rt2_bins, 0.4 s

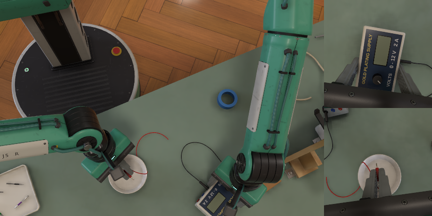R 565 170 58, 37 27 -89, 57 -82 -2, 4. L 668 396 36, 14 -21 -97, -83 -56 0, 70. Camera 693 217 901, -30 9 -95, 24 97 1

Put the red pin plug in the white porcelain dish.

0 127 125 103 127 128 128 255 128 128 128 128 128 128 117
